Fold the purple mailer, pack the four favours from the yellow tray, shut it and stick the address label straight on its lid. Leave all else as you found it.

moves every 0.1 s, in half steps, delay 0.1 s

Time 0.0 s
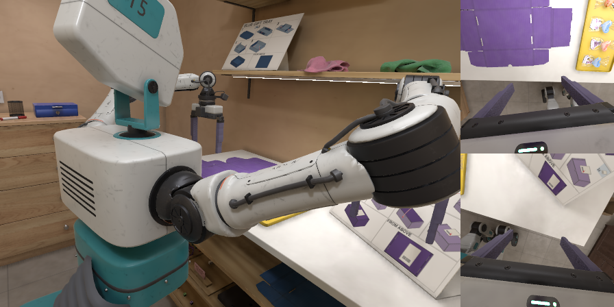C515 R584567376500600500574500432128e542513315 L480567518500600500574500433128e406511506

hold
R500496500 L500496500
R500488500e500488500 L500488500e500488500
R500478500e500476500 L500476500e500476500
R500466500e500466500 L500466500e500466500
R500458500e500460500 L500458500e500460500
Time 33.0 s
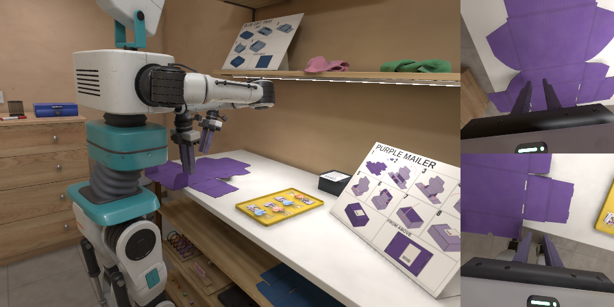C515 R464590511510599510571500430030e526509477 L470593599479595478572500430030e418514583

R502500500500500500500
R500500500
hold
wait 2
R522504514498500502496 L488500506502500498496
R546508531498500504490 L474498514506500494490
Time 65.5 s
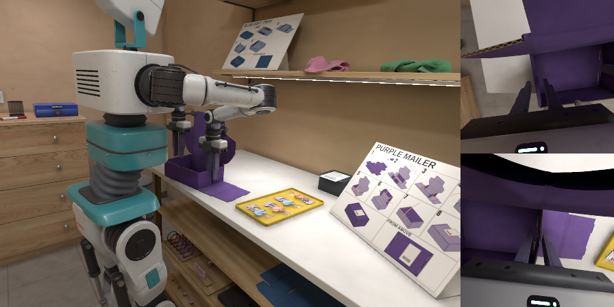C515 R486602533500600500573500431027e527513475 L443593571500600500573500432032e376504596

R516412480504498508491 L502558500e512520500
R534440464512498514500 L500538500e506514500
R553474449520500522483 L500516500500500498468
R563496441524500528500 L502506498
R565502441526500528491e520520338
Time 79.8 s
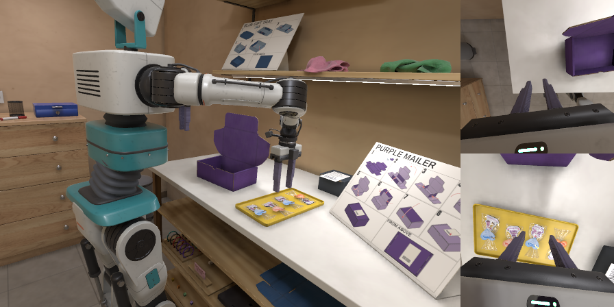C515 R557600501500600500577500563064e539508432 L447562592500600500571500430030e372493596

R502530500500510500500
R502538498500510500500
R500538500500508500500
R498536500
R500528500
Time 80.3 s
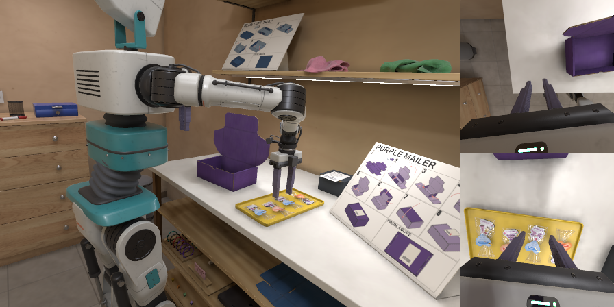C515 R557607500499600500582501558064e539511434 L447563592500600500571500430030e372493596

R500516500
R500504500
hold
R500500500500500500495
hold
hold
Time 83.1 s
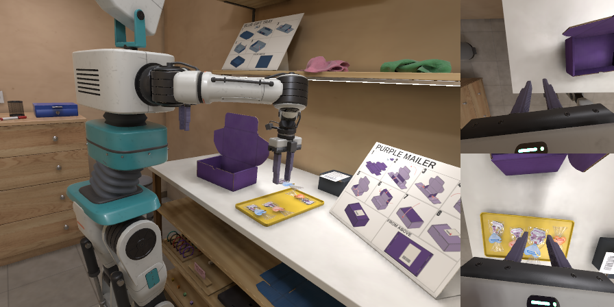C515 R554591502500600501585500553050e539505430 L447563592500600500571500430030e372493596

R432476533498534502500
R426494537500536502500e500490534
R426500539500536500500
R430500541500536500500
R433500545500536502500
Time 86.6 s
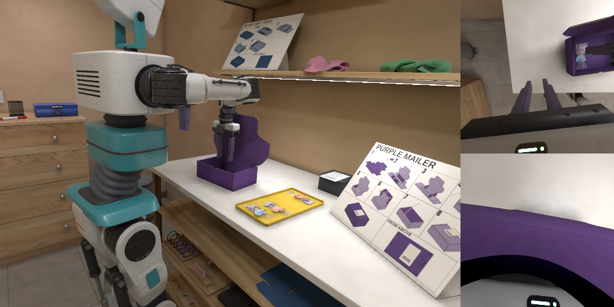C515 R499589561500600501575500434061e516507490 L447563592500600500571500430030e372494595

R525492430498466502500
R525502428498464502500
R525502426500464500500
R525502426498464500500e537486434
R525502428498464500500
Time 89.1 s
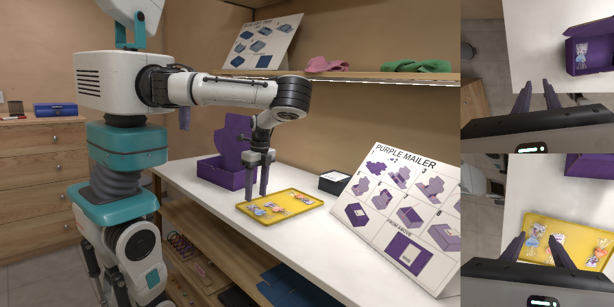C515 R528600478499600500576500566064e534506408 L447563592500600500571500430030e372494596

R500500500
hold
R500502500
R498512502500506500500e504496510
R496524502500514500500
R496536502500514500500
R496542500500512500500
R498538500
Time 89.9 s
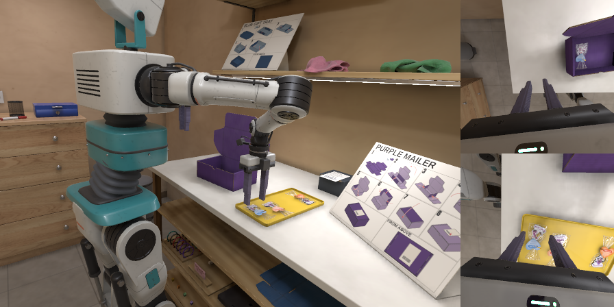C515 R527605478499600500580500560064e535507410 L447563592500600500571500430030e372493596

R498528500
R500516500
hold
hold
R500502500500500500495
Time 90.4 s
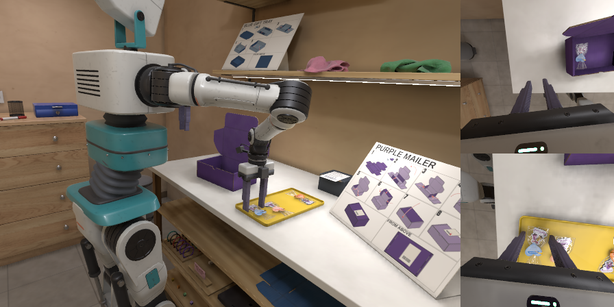C515 R527611478500600500582500557063e536509412 L447563592500600500571500430030e372493596

hold
hold
hold
R500502500500500500495
hold
R500502498500500500495
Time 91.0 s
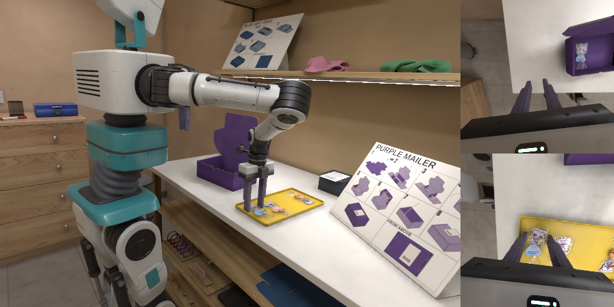C515 R527611478500600500582500557053e536509412 L447563592500600500571500430030e372493596

hold
R500502498500500500495
hold
R500500500
R500490500
R500480500
R500470500
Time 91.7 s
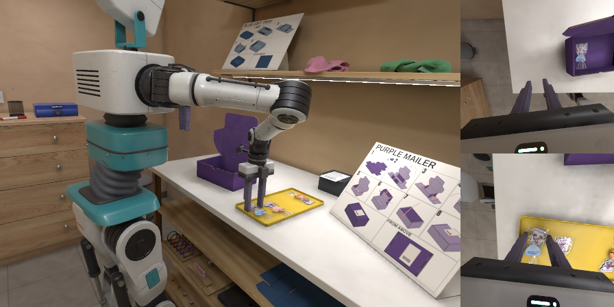C515 R527611478500600500582500557050e535509412 L447563592500600500571500430030e372493596

R500466500
R500476500
R500488500
hold
hold
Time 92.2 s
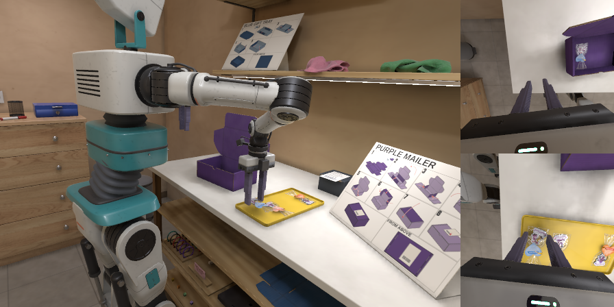C515 R527604478500600500582500557050e535507409 L447563592500600500571500430030e372493596

hold
R500470500
R500438504500502500500
R496422518500510500500
R494424534498520500500e508472522
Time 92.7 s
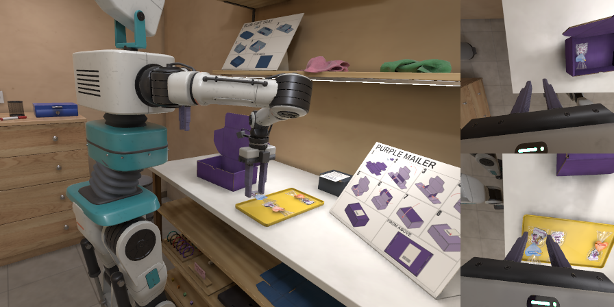C515 R527595479500600501583499556050e534505407 L447563592500600500571500430030e372493596

R489448550498528502500e515472550
R487476562498534502500
R487494566500536500500
R487500566502536500500
R487500564502536500500
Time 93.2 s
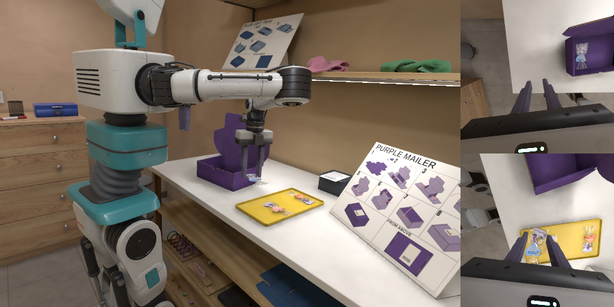C515 R524586494500600500596500530050e538500421 L447563592500600500571500430030e372493596

R487500564500536500500
R487500564500536500500
R487500566502536500500
R487500566502536500500e495496562
R487500564502536500500e491494566
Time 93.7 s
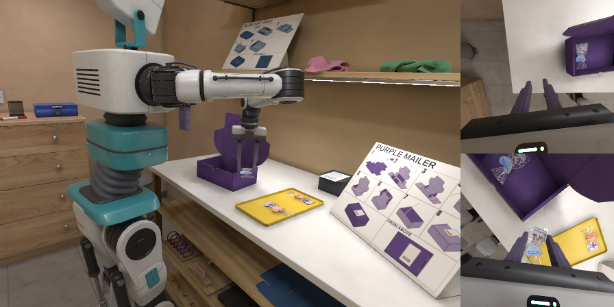C515 R520586512499600500600501495050e539501439 L447563592500600500571500430030e372493596

R487498564500536498500
R487498566500536500500
R487500566502536500500
R487500564502536500500
R487500564502536500500
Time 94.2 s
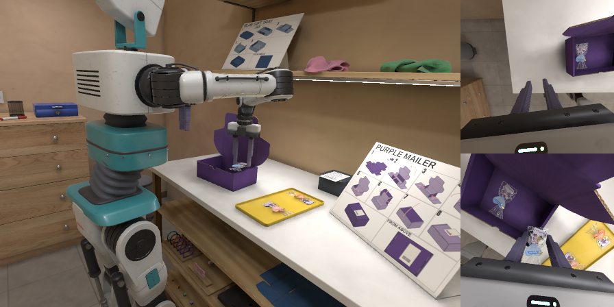C515 R517586529500600500592500461050e536501457 L447563592500600500571500430030e372493596

R487500564500536500500
R487502564500536498500
R489506562502534498500
R491532548502526500500e476514542
R494562532502516500500
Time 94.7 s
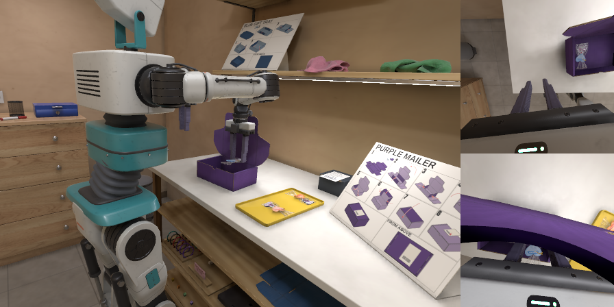C515 R514587547500600500575500433050e529503473 L447563592500600500571500430030e372493596

R498580514502508500500
R500584504
R500580500
R500570500500500498511
R500540500
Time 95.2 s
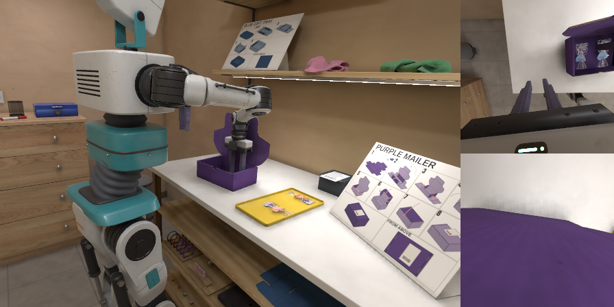C515 R513608549499600500571500429050e524514479 L447563592500600500571500430030e372493596

R500512500
R500500500502500500500
hold
hold
R500470500e506476498
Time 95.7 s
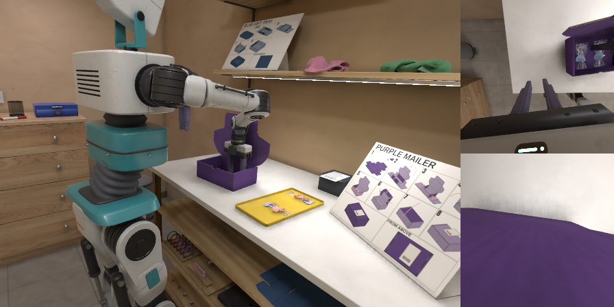C515 R513611549500600500571500429061e523517480 L447563592500600500571500430030e372493596

R500438500e510458496
R502414500e512448492
R502408496500498500500
R510420480500488500500
R518444462498478500500
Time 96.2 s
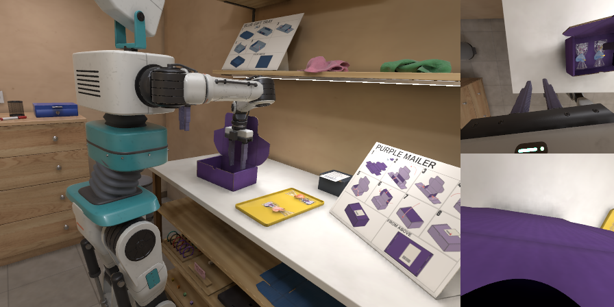C515 R514592549500600501572500431061e526507477 L447563592500600500571500430030e372494596

R525472450498470502500
R529494444498466502500
R531502440500464500500
R531502438500464500500
R529500440498464500500e519492446
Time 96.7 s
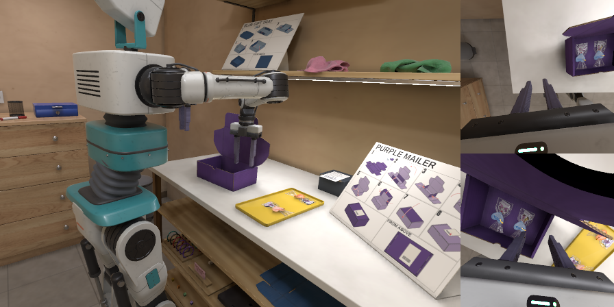C515 R521587534500600501589501455061e534503463 L447563592500600500571500430030e372494596

R529502440498464500500e517490446
R531502442500464500500
R531504440500464500503
R529502438498466500500
R529500440498466500500
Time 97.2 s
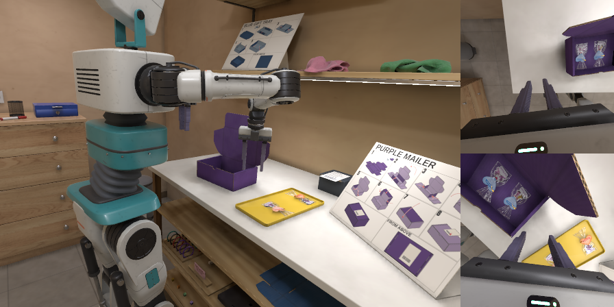C515 R529588518500600501599500488061e538502447 L447563592500600500571500430030e372493596

R531500440498464500500
R531502440500464500500
R529502440500464500500
R529502440498464500500
R531500442498464500500
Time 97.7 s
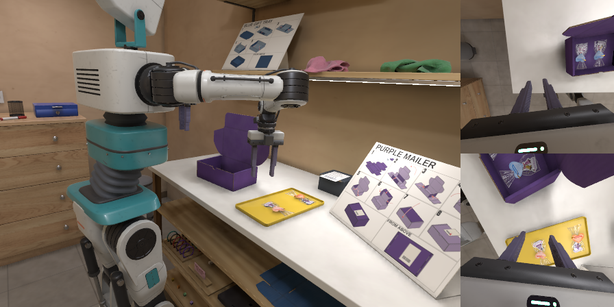C515 R537588501500600501598500522064e539502430 L447563592500600500571500430030e372493596

R531504442500466500500
R529518442500466500500e491500450
R527536446500468500500
R518548466500478500500
R508552484
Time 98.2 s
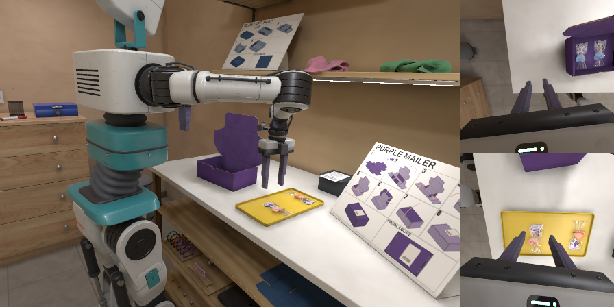C515 R545593486499600501586500551064e537503415 L447563592500600500571500430030e372493596

R502538496498498498500
R500518500
R500506500
hold
R500500500
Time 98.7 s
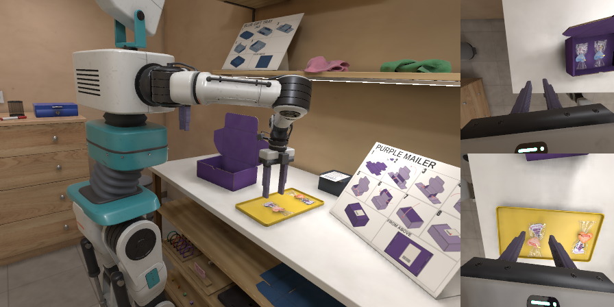C515 R545600485500600500585500553064e537506416 L447563592500600500571500430030e372493596

hold
R500502500
R498516500500494500500
R496530502500490500500
R498538502
R500536500502496500500
R500532500
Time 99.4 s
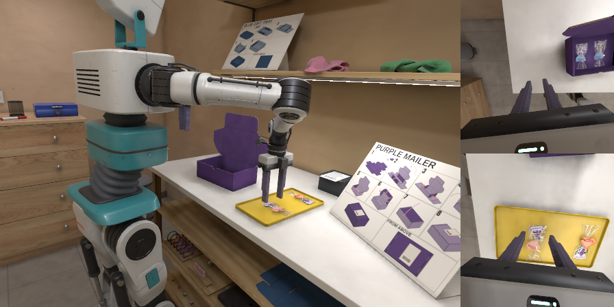C515 R545606486500600500583500556064e537508417 L447563592500600500571500430030e372493596

R500526500
R500516500500500500500
hold
hold
R500502500500500500495
hold
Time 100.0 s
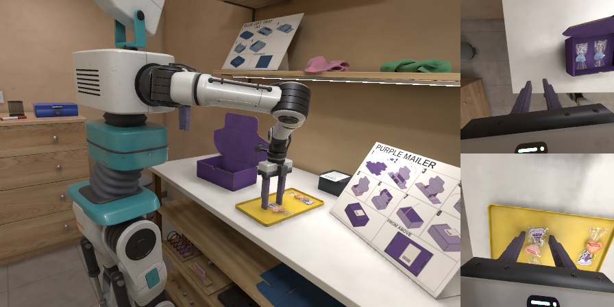C515 R545611486500600500582500557064e537510418 L447563592500600500571500430030e372493596

hold
hold
R498502500500500500495
hold
R498502500500500500495
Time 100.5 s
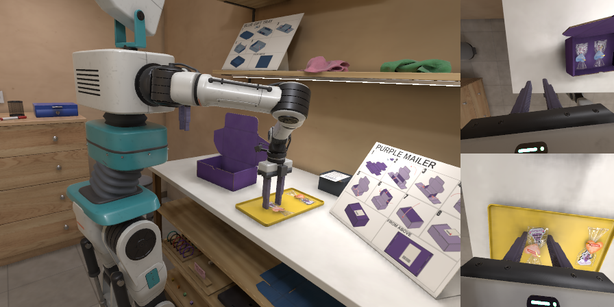C515 R545611486500600500582500557053e537510419 L447563592500600500571500430030e372493596

hold
R500502500500500500495
hold
R500496500
R500486500
R502474500
R500466500
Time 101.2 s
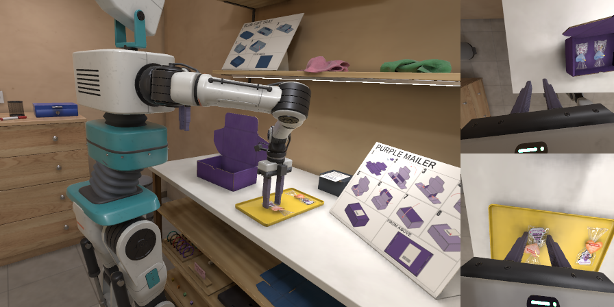C515 R544610486500600500582500557050e537510418 L447563592500600500571500430030e372493596

R500470500e500482494
R500482500
R500492500
R500498500
hold
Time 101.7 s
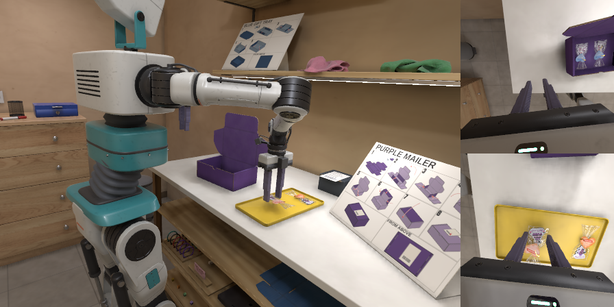C515 R544604486500600500582500557050e537507417 L447563592500600500571500430030e372493596

hold
R500470500
R498440504500502500500
R490422518500510500500
R478422536498518500500
R467446554498526502500
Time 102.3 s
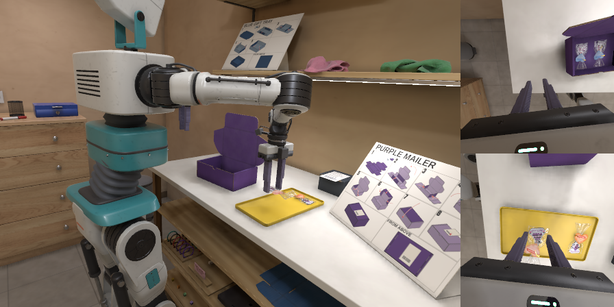C515 R544593487500600501584499555050e537504415 L447562592500600500571500430030e372493596

R461476566500532502500e511484562
R459494570500536500500
R457498571500536500500
R457502571502536500500
R459500572502536500500
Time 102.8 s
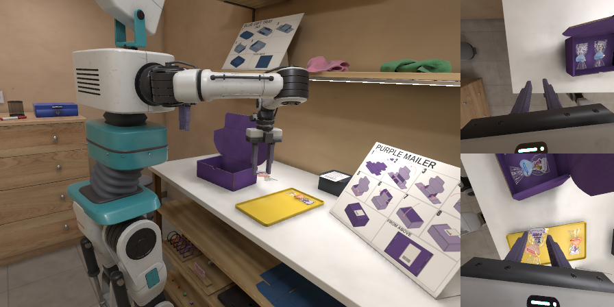C515 R533586504500600499596500527050e539501432 L447563592500600500571500430030e372493596

R459500570500536500500e493494576
R457500571500536500500
R459498572502536500500
R459500570502536500500
R459500570502536500500
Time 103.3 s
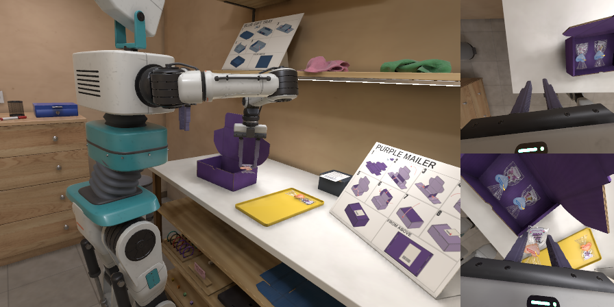C515 R522585524500600500600500493050e537501453 L447563592500600500571500430030e372493596

R457500571502536500500
R457500571500536500500e469498570
R457500569500536500500
R459498572502536500500
R459500572502536500500
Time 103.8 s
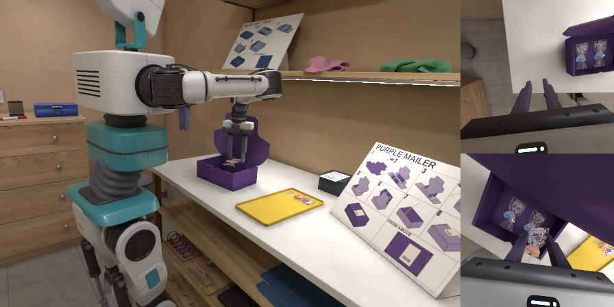C515 R511586543500600499592500460050e529501473 L447563592500600500571500430030e372494596

R459500572502536500500
R459504568502534500500
R467526556502528500500e453514553
R478552540502520498500
R488572522502510498500
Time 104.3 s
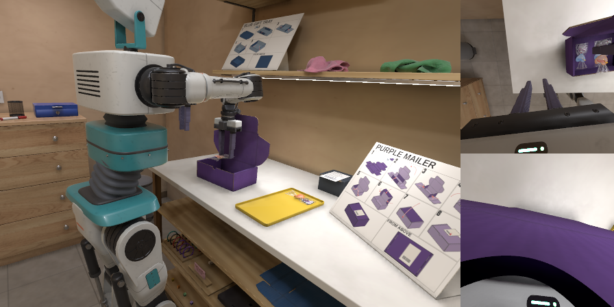C515 R500588561499600499574500433050e516505490 L447562592500600500571500430030e372493596

R496584506
R502580500
R500566500502500500511
R500538500500500500500
hold
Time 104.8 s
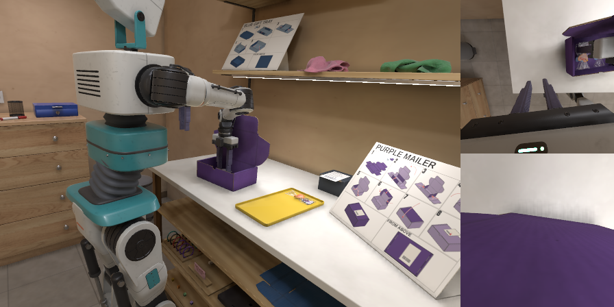C515 R498608564500600500571500429050e510517493 L447563592500600500571500430030e372493596

R500500500
R500500500
hold
hold
hold
R500470500
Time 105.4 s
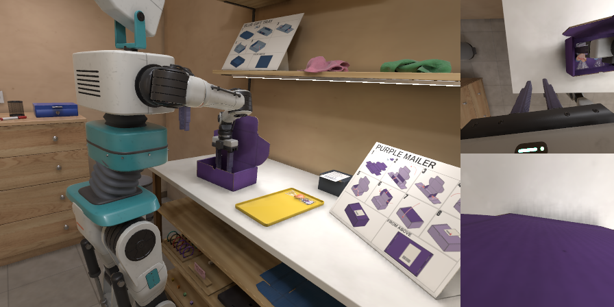C515 R498609564500600500571500429061e510518494 L447563592500600500571500430030e372493596

R500436500e514458496
R502412500e518442490
R504406492500496500500
R522428466500484500500
R543460439498474502500
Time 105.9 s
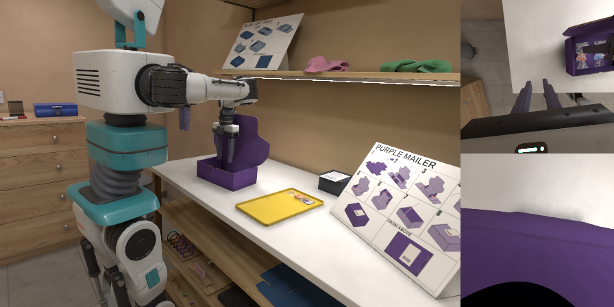C515 R499590563501600501573500431061e514508492 L447563592500600500571500430030e372493596

R555484423498466502500
R557496419500464500500e557488425
R557502419500464500500e551486419
R559502419498462500500e543490421
R563502423498462500500e535494426
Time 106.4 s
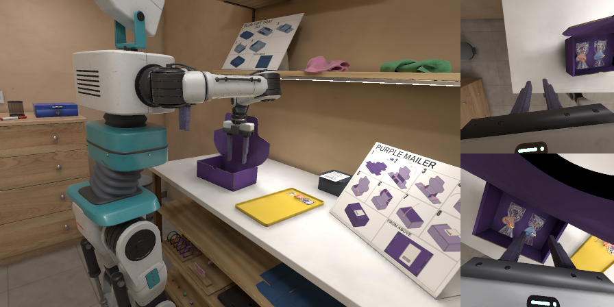C515 R514587542500600501591500458061e529502472 L447563592500600500571500430030e372494596

R567500429498464500500
R571502433498464500500
R575502437498464500503
R577502443498464500500
R581502449498464500500
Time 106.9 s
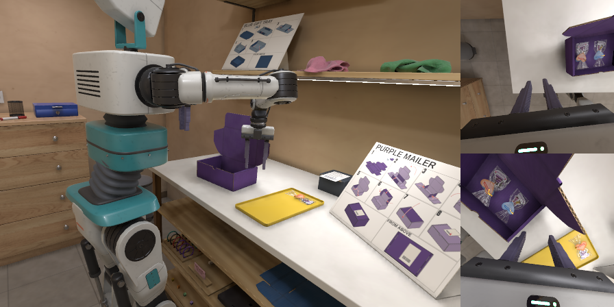C515 R533587523500600501600500492063e537502451 L447563592500600500571500430030e372494596

R587502453500462500500e507500458
R589502455500462500500e504500464
R591502455500464498500e502500468
R591502455500464498500
R591500457500462498500
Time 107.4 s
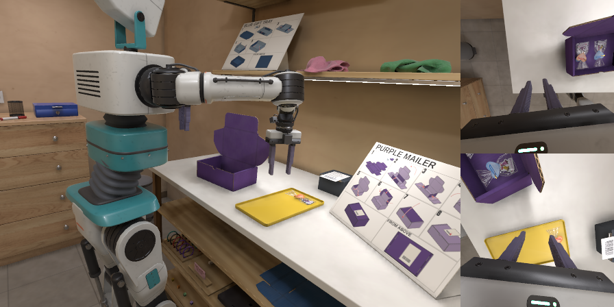C515 R557588510500600500596500526064e539503440 L447563592500600500571500430030e372494596

R589504457500462500500
R584520459498464500500
R578534463500468498500
R550548477500480498500
R522554490500492498500e498520514
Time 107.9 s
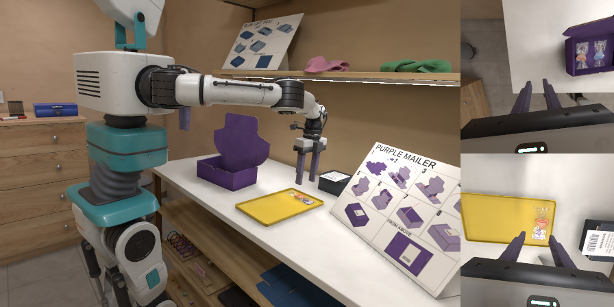C515 R579593499499600500583501555064e539507438 L447563592500600500571500430030e372494595

R506540500500496498500
R502520500
hold
R500500500500500498500
R500500500
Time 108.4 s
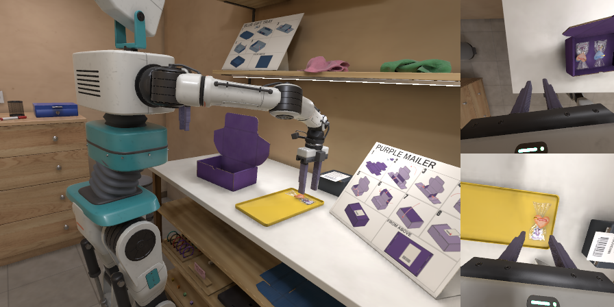C515 R581600498499600500582500557064e539511440 L447563592500600500571500430030e372493596

hold
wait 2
R498516504500496500500
R496530508500492500500
R496538508500492500500
R498538504
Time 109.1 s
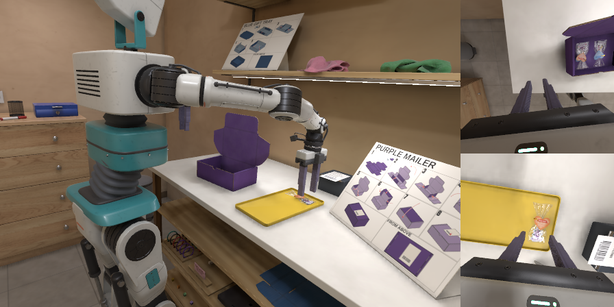C515 R580604499500600500580500560064e538513442 L447563592500600500571500430030e372493596

R498534502500498500500
R500526500
R500516500
hold
R500502500
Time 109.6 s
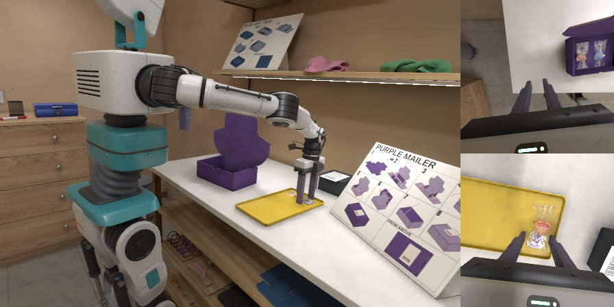C515 R580611500500600500579500562063e538517444 L447563592500600500571500430030e372493596

R500502500500500500495
hold
hold
hold
R500502500500500500495
hold
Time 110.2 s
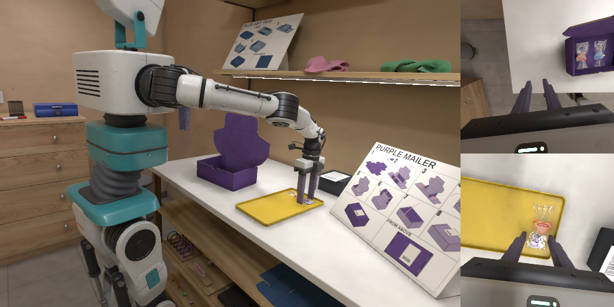C515 R580611500500600500579500562058e538517444 L447563592500600500571500430030e372493596

R500502500500500500495
hold
R500502500500500500495
hold
R500500500
R500492500
R500480500
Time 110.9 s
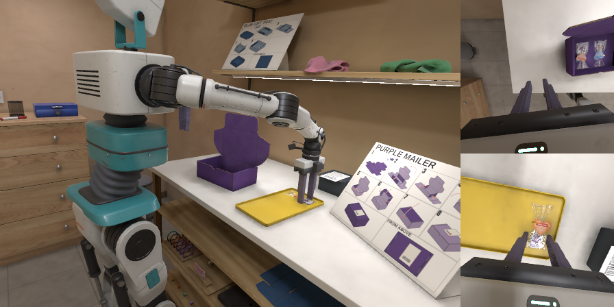C515 R580611500500600500579500562050e538517444 L447563592500600500571500430030e372493596

R502468500
R502466498
R500476498
R500488502
R500496502
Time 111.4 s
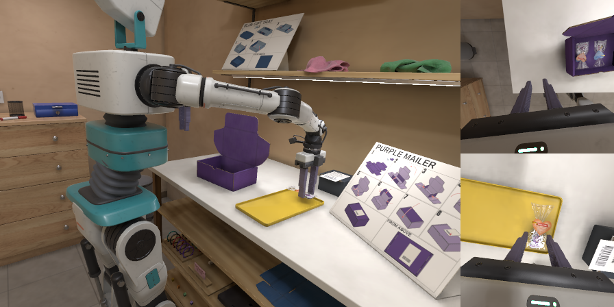C515 R580605500500600500579500561050e538514442 L447563592500600500571500430030e372493596

hold
hold
R498468500e502476492
R494436498500502500500
R476420494500510500500
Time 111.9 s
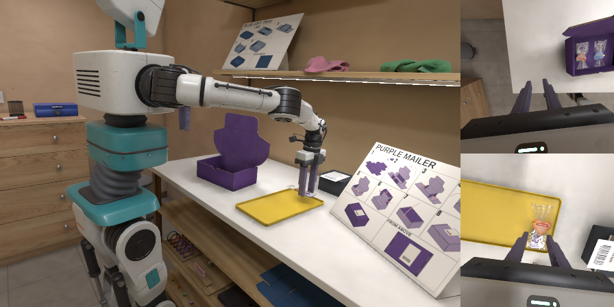C515 R580602500500600500579500562050e538512441 L447563592500600500571500430030e372493596

R450424491500518502500
R424448489500526502500
R404478485500534502500
R396496483498538502500e497488458
R396500485498538504500e496490468
